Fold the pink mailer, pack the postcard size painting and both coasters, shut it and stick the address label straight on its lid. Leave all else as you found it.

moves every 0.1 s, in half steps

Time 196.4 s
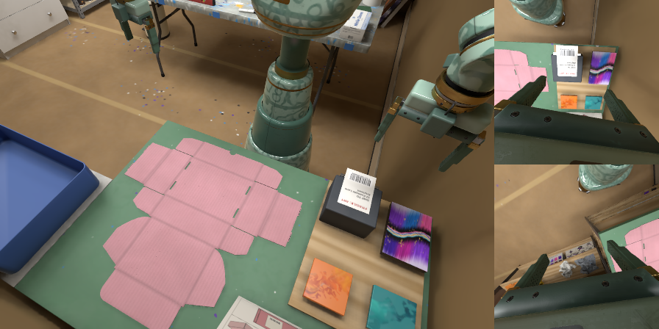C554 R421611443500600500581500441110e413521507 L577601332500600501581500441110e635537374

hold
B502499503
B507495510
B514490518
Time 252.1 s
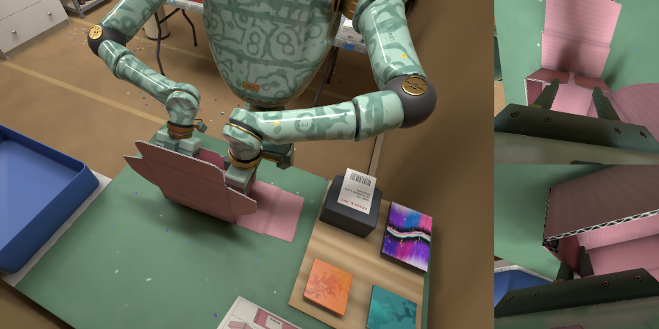C554 R449658353479583448592499462011e405599425 L498649338499600498461498408063e569579343

R500524500
R500524500
R500530500
R500534500
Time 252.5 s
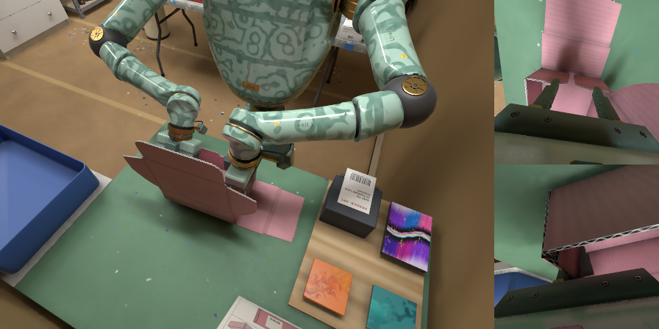C554 R449660353479583448592499462011e405600425 L498649338499600498461498408063e570579343

R500536500
R500540500
hold
R498536500500500502500
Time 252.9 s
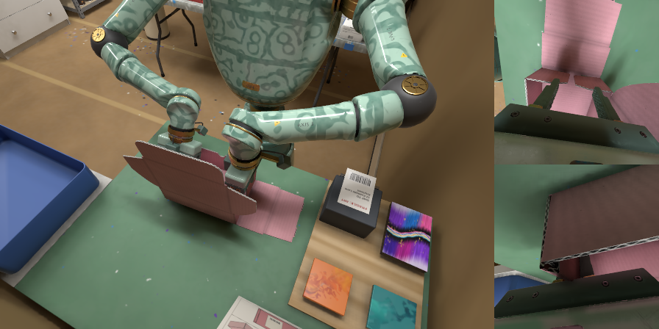C554 R449662353480584450592499461011e405600425 L498649338499600498461497408063e569579343

R498534498
hold
R498528498498500502503
R498514498
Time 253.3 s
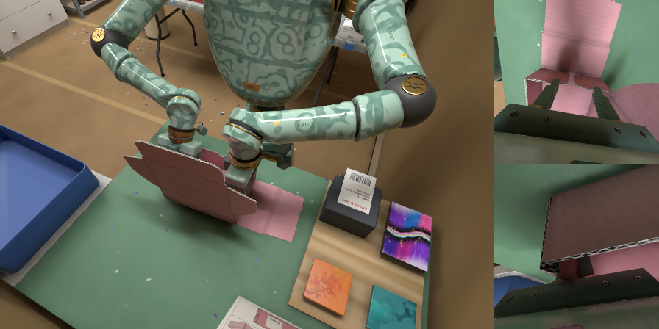C554 R449662353480585451592500462014e405600425 L498649338499600498461497408063e569579343

R498498496496500502495e498496500
R498494496e498496498
R498496496
hold
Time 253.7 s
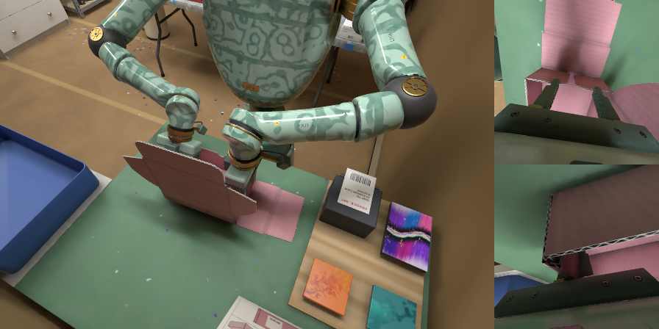C554 R449661353480585451593500462009e405599425 L498649338499600498461498408063e570579343

R500498496496502502500
hold
R500502498
R500510498
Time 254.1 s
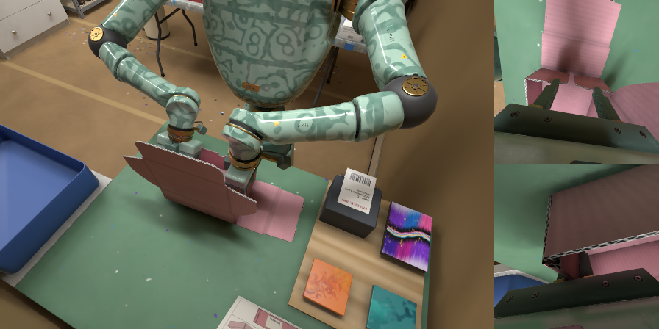C554 R449661353480585451592500462009e405599425 L498649338499600498461498408064e570579343

R500520498
R500528498
R498536498
R498538498
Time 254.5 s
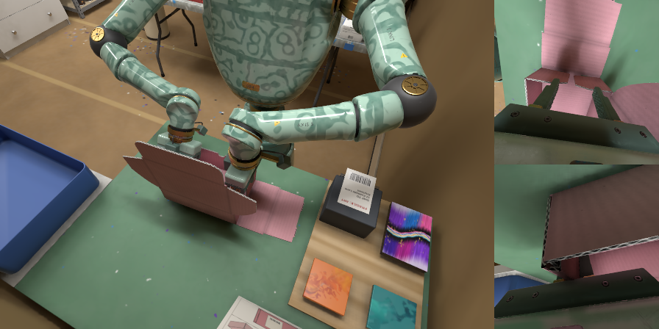C554 R449662353480584450592499462010e405600425 L498649338499600498461497408064e569579343

hold
hold
hold
R498532498
